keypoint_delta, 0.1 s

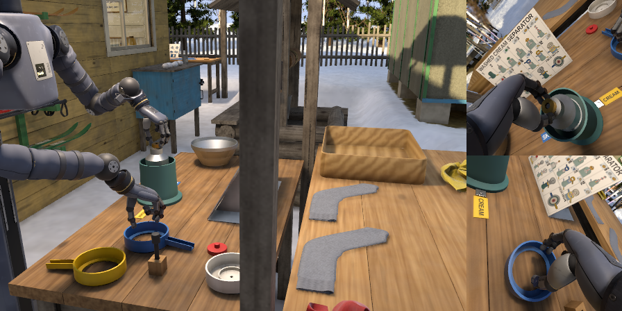R -265 542 1113, 0 100 1, 80 -1 60, 53, tips 15 12 125, 24 81 125, 7 81 125, -10 40 66, -21 39 60. L -283 395 1451, 0 100 0, -95 0 30, 25, tips 15 -27 124, 23 -67 126, 7 -65 125, -9 -40 59, -21 -40 54. Base. Camera 614, 0 29 96, 100 1 0

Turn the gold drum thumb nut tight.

R500500500497500498504500503t500500500i500500500l500500500 L500501500521500506479500494t500488497i499507498m500505498r500499498l500499499 B500500500
